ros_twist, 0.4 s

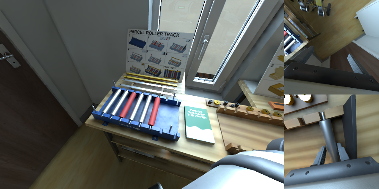R 16 -692 35, 0 0 -100, -64 -76 0, 37. L 360 329 340, 0 0 -100, 0 100 0, 110. Base. Head -23 44. Camera 116 -32 448, 67 -28 -69, -39 -92 0

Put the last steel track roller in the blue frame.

right_twist: {linear: {x: -0.001, y: -0.002, z: 0.004}, angular: {x: 0.00, y: 0.00, z: 0.00}}
right_gripper: {position: 0.000}
left_twist: {linear: {x: 0.000, y: 0.000, z: 0.000}, angular: {x: 0.00, y: 0.00, z: 0.00}}
left_gripper: {position: 0.110}
cmd_vel: {linear: {x: 0.000, y: 0.000}, angular: {z: 0.000}}
head: {pan: 0.00, tilt: 0.00}
